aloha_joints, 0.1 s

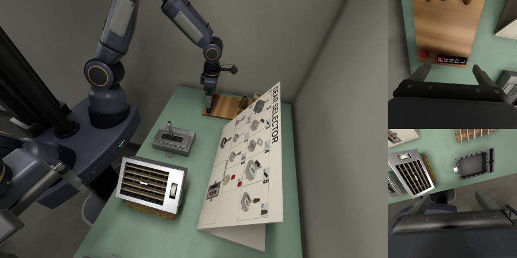R joints -14 4 -1 100 -20 81 17, 380 -219 284, 0 0 -100, 0 -100 0, 110. L joints 25 24 -7 102 -20 46 -3, 399 427 72, 0 0 -100, 25 -97 0, 103. Torso joints 539. Base. Camera 632 -181 592, -31 58 -75, 89 45 -2
[0.428, 0.411, -0.114, 1.778, -0.356, 0.805, -0.047, 0.93, -0.243, 0.077, -0.014, 1.753, -0.344, 1.406, 0.303, 1.00, 0.539, 0.000, 0.000, 0.000]

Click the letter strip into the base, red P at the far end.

[0.441, 0.457, -0.122, 1.788, -0.362, 0.747, -0.044, 0.93, -0.243, 0.077, -0.014, 1.753, -0.344, 1.406, 0.303, 1.00, 0.539, 0.000, 0.000, 0.000]
